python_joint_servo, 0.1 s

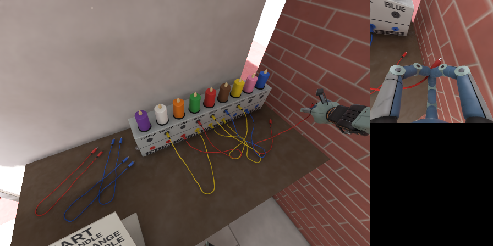R joints 5 34 87 93 14 -23, 739 -7 224, 78 17 -60, 31 -94 12, 0, tips 0 -10 133, 4 2 131, -7 6 134. Torso joints 270. Base. Head 30 51. Camera 39 248 714, 54 32 -78, 51 -86 0
arm.servo_j([0.090, 0.602, 1.511, 1.628, 0.252, -0.396])
arm.gripper.move(0.000)
arm.move_thumb(0.000, -0.010, 0.133)
arm.move_index(0.004, 0.002, 0.131)
arm.move_middle(-0.007, 0.006, 0.134)
torso.move(0.270)
base.move(0.000, 0.000, 0.000)
head.move(0.530, 0.890)

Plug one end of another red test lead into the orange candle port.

arm.servo_j([0.153, 0.577, 1.454, 1.221, 0.395, -0.016])
arm.gripper.move(0.012)
arm.move_thumb(0.000, 0.008, 0.118)
arm.move_index(-0.015, -0.009, 0.112)
arm.move_middle(0.015, -0.009, 0.111)
